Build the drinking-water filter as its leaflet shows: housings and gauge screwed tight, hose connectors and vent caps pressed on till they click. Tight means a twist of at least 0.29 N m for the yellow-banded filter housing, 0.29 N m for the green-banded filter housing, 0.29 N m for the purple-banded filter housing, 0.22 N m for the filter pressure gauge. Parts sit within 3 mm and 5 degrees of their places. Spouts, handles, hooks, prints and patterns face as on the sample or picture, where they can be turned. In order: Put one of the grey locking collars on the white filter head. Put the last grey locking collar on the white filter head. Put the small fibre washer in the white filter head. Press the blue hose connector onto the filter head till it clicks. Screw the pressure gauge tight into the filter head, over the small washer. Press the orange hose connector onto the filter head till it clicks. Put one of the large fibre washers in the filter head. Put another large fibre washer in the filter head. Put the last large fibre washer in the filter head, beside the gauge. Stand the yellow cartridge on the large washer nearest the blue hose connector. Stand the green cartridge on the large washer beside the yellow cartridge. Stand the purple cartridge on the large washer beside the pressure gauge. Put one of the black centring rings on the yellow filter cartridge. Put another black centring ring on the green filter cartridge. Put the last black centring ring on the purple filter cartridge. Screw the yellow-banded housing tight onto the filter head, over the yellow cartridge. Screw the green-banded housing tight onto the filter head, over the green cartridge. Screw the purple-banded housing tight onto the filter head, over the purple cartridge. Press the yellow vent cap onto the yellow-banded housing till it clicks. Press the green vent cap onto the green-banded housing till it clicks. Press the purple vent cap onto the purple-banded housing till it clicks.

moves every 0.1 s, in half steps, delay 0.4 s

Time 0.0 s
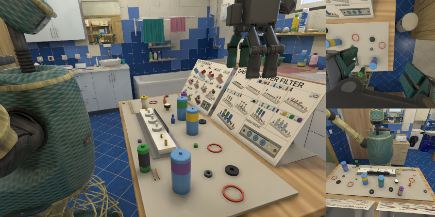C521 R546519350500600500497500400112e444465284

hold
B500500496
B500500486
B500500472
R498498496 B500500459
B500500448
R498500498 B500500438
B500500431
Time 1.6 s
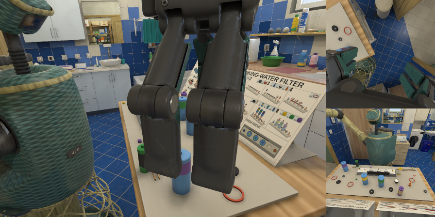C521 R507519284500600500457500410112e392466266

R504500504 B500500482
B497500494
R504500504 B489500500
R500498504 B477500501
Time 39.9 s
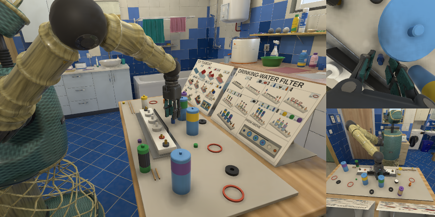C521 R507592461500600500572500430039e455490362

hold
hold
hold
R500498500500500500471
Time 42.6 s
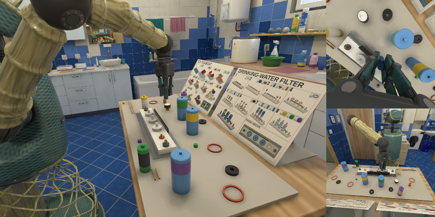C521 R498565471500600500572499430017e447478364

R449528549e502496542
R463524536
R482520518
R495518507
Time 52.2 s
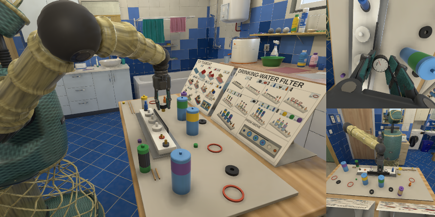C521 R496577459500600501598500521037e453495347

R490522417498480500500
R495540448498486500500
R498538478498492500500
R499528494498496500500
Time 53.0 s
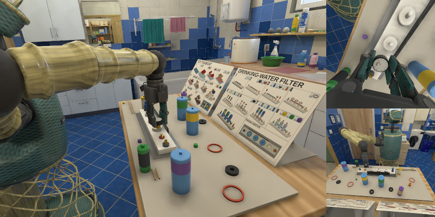C521 R491579418500600501587500550037e436510310

R509500489
R516502478
R516510476
R510518481
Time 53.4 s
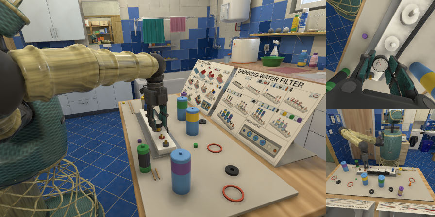C521 R491581418500600500586500551037e436510310

R505520491e503516494
R502518498
R500510500
hold
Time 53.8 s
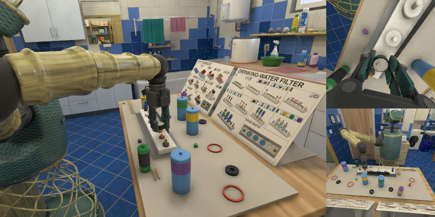C521 R493582414500600500586500550037e435512309

hold
R500504502500530500500
R500504502500564500500
R500504502500586500500e496488504
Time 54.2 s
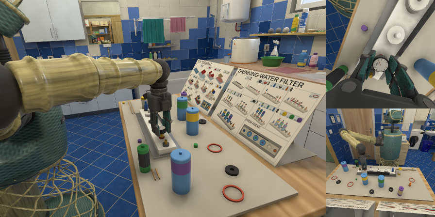C521 R494585413500600500586500551037e436514308

R500504502500598500500
R500504502500604500500e495482507
R500504502500606500500
R500504502500604500500e495480507
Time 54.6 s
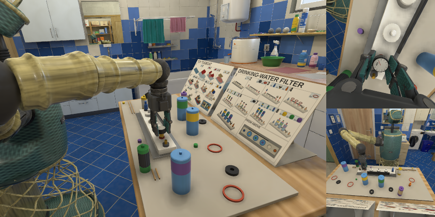C521 R494585413500600500595500530037e435512308

R500504502500606500500
R500504502502606500500
R500504502500606500500e493474511
R500504502500606500500
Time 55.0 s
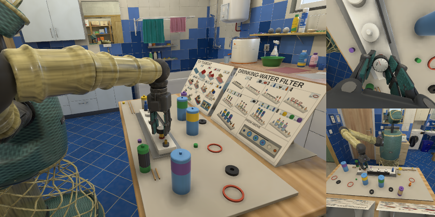C521 R494585413500600500591500458037e434508310

R500504502502604500500e493474513
R500504502502606500500
R500504502502608500500e492470517
R500504502502610500500
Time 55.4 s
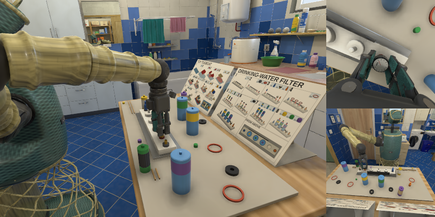C521 R494585413500600500534500406037e432503312

R500504502502610500500e490466519
R500504502502610500500
R500504502502610500500e486460525
R500504502502608500500
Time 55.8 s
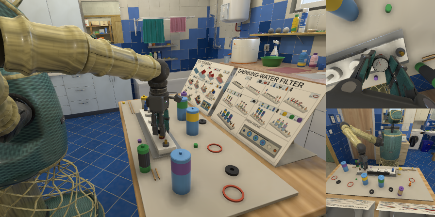C521 R494585413500600499458500409037e430496315

R500504502502598500500e487460529
R500504502500582500500
R500504502500552500500e494478519
R500504502500522500500
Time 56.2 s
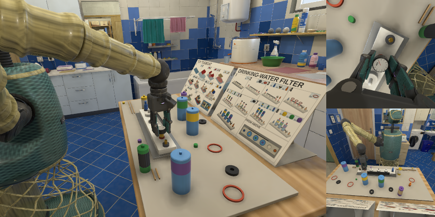C521 R494585413500600500405500468037e428487320

hold
hold
R500500502
hold
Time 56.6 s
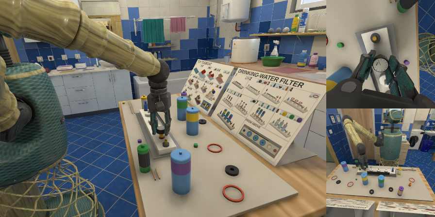C521 R494585413500600500403500525037e425479326

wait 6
R500502502500500500511
R500504502500496500500
R500504502500472500500
R500500500500442500500e510530475
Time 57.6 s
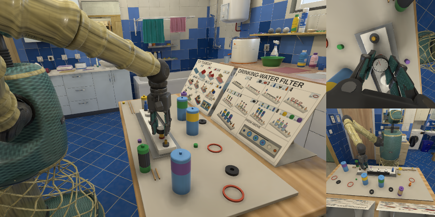C521 R494585413500600500404500527037e425479326

R500500500500414500500
R500500500500398500500e515550464
R500500500500392500500
R498500500500390500500e515548470
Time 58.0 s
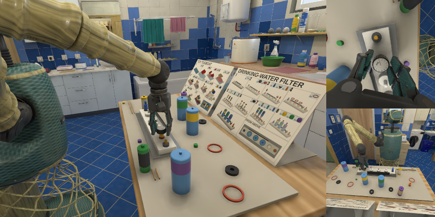C521 R494586413500600500401500513048e426480326

R500498502500390500500
R500500502500394500500e512540479
R498500502500394500500
R498500500500394500500e510536481
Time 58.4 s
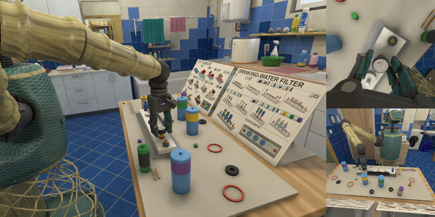C521 R494586413500600500419500441048e429490319

R500500500500396498500
R500502500500396500500e509532485
R500500500500394500500
R500498502500394500500e507526489
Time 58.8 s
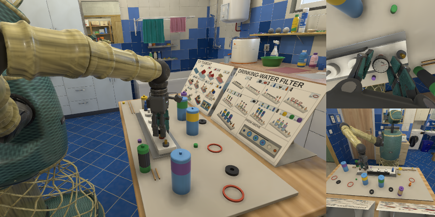C521 R494586413500600500486500401048e431498314

R498500502500396500500
R498500502500396500500e507526489
R500500500500394498500
R500500500500394498500e505524491
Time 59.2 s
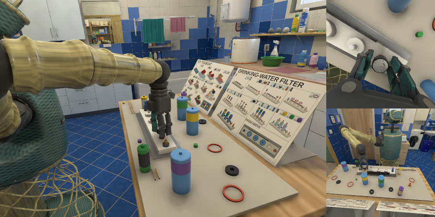C521 R494586413500600500561500421048e433505311

R500500500500394500500
R500498502500394500500e507522493
R500500502500396500500
R498500500500394500500
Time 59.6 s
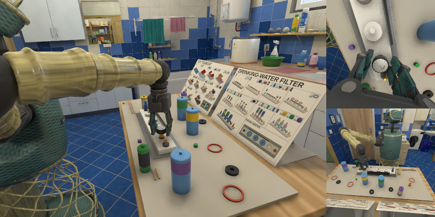C521 R494586413500600500599500487048e435510309

R498500500500394500500e503520494
R498500500500394498500
R500500500500398498500e506520495
R500498502500412500500
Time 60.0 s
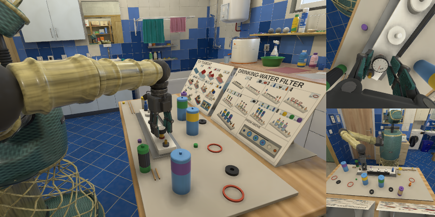C521 R494586413500600500579500561048e436514308

R500498502500434500500
R500500500500464500500
R498500500500488500500
hold
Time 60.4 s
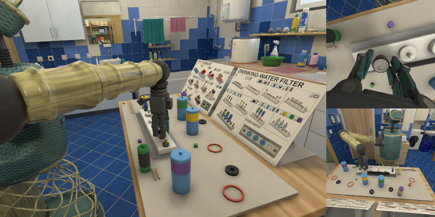C521 R494586413500600500515500599048e437518307

hold
R500498502500500500481
R500500502500504500500
R500500500500530500500
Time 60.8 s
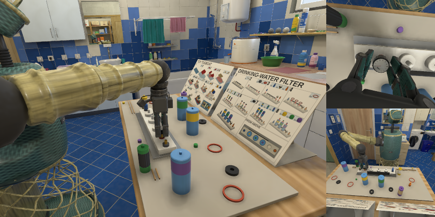C521 R494586413500600500491500600048e437519306

R500500500500560500500e498496502
R500500500500584500500
R500500500500598500500e496486504
R500500502500604500500
R500500502500606500500e496484504
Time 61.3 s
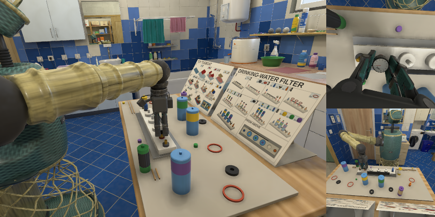C521 R494586413500600500500500600037e437519306

R500500502500606500500
R500500502500606502500e496484504
R500500502500606502500
R500500502500606500500e494482505
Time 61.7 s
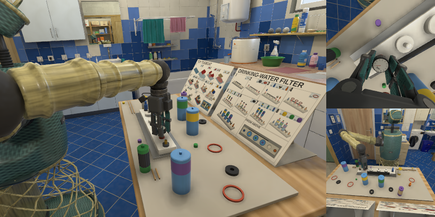C521 R494586413500600500564500577037e436516307

R500500502500606500500
R500500502502604502500
R500500502502606500500e495478509
R500500502500606502500
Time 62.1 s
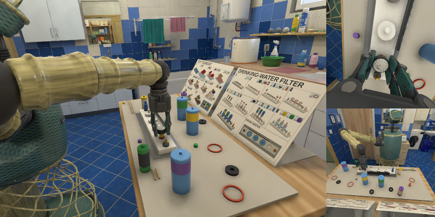C521 R494586413500600500600500509037e435512308

R502500502500606502500e495476511
R502500502502606500500
R502500502502606500500e491474511
R502500502502606500500e493474513
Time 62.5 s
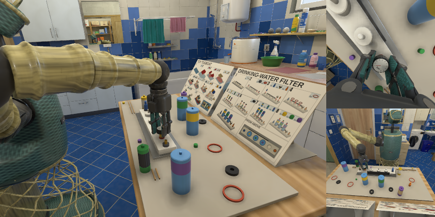C521 R494586413500600500576500435037e434507310

R502500502502606500500
R502500502502606500500e489468515
R502500502502606500500e489470515
R502500502502606500500
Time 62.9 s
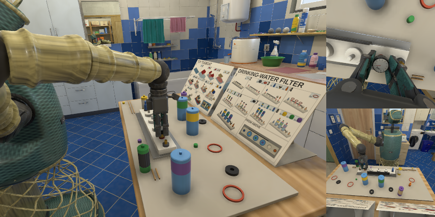C521 R494586413500600500508500400037e432501313

R502500502502608500500e486462521
R500500502500608500500e486462523
R500500502500606500500
R500500502500592500500e487460527
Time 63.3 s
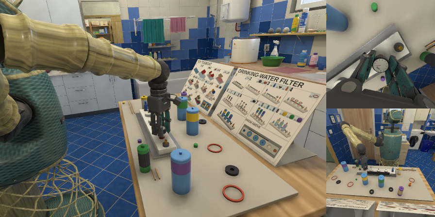C521 R494586413500600500435500424037e430494316

R500500502500572500500
R500500500500540500500
hold
hold
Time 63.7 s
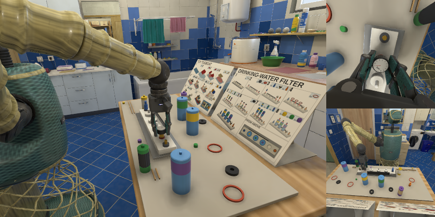C521 R494586413500600500400500494037e427485322

R500500502500500500512
R500500502500494500500
R500500500500470500500e507518485
R500500500500442500500
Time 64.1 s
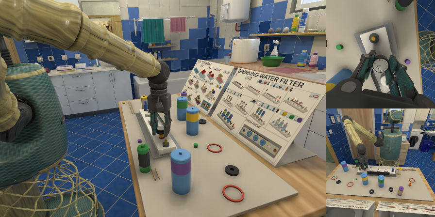C521 R494586413500600500404500528037e426480326

R500500500500416500500e513540469
R500500502500398498500
R500500500500392498500e513548469
R498500500500390500500
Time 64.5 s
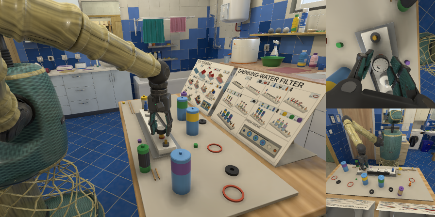C521 R494586413500600500402500519049e426482325

R498500500500392500500e514544475
R500498502500394500500
R500500500500394500500e512538483
R500500502500396500500
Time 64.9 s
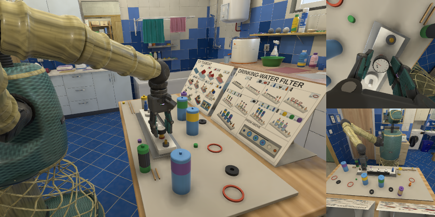C521 R494586413501600500414500450049e429491318

R498500500500396500500e509532485
R500500500500396500500
R500500500500396498500e509530489
R500500502500394498500
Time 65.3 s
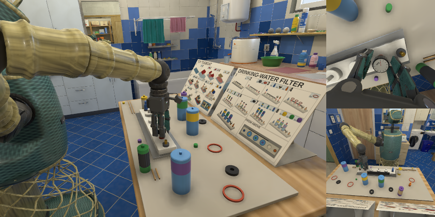C521 R494586413500600500476500403049e432499313

R498500500500394500500e507528491
R498500502500394500500
R500500502500394500500e507524491
R500498500500396500500
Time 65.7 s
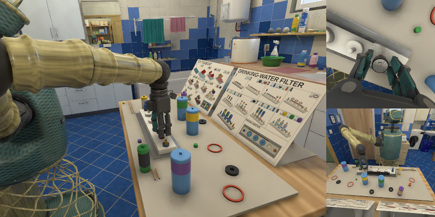C521 R494586413500600500551500414049e433505311

R500500500500396500500e505522491
R498500500500396498500
R498500502500396498500e505520493
R500498502500396500500
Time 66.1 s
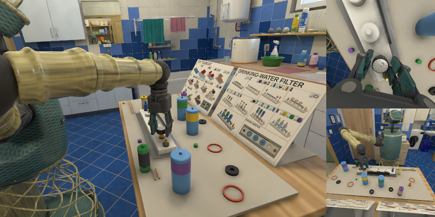C521 R494586413500600500597500477049e435511309

R500500500500394500500e506520495
R500500500500394500500
R498500500500398500500e504518496
R500498502500412498500
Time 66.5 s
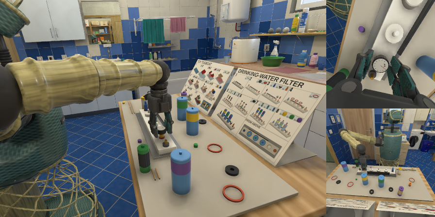C521 R494586413500600500585500552049e436515308

R500500502500434498500
R498500500500464500500
hold
hold
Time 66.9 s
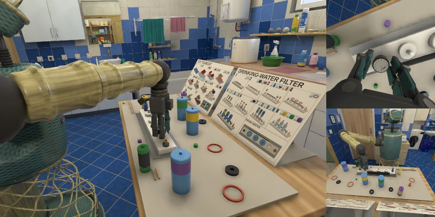C521 R494586413500600500524500597049e437519307

R500500502500500500481
hold
R500498502500506500500
R500498500500530500500e500500500
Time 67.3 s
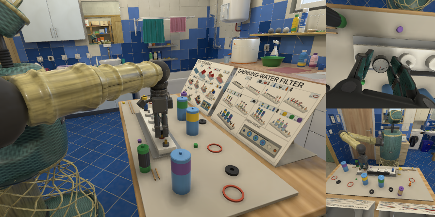C521 R494586413500600500493500600049e437520306

R498498500500558500500
R498498500500582500492
R498498500500598500500e496484504
R500498502500606500500
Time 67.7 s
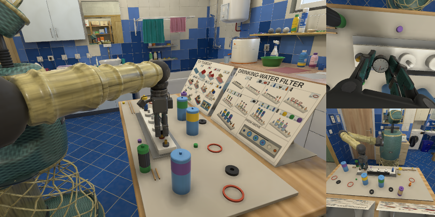C521 R494586413500600500494500600037e437519306

R500498502500606502500e498486504
R500498502500604500500
R500498502500604500500e494484505
R500498502500606502500
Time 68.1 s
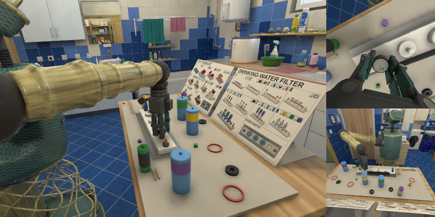C521 R494586413500600500549500587037e436517307

R500498502500606502500e495480507
R500498502500606502500
R500498502500606502500e494480505
R500498502500606502500
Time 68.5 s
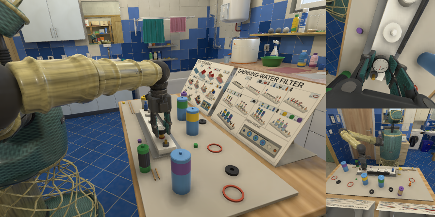C521 R494586413500600500596500527037e436514308

R500498502502606502500e495478509
R502498502502604502500
R502498502502604500500e493476511
R502498502502606500500
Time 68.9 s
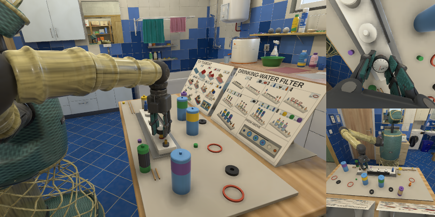C521 R494586413500600500587500451037e434509309

R502498502502606500500e491474511
R502498502502606500500
R502498502502606500500e491472513
R502498502502606500500
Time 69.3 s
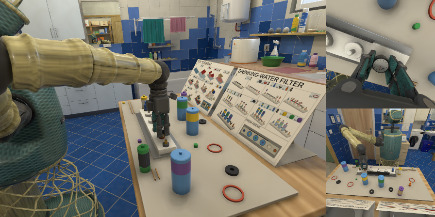C521 R494586413500600499526499404037e433503312

R502498502502606500500e488466517
R502498502502610500500e488464519
R500498502500610500500
R500498500500606500500e485456528
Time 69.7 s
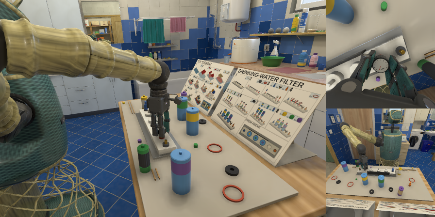C521 R494586413500600499450499414037e431497315

R500498500500590500500
R500498500500568500500e490470523
R500498500500538500500
hold
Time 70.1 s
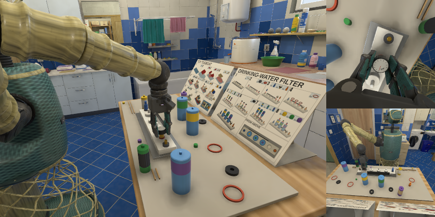C521 R494587413500600500403500477037e428488320

hold
R500498502500500500512
hold
R500500500500494500500
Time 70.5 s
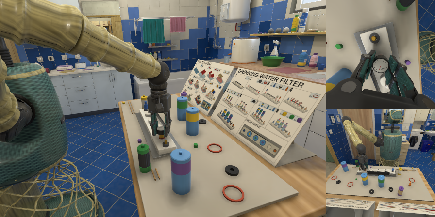C521 R494587413500600500404500527037e426482324

R500500500500470500500e505516487
R498500500500442500500e510530477
R500500500500416500500e511538473
R500500500500398498500e513544471
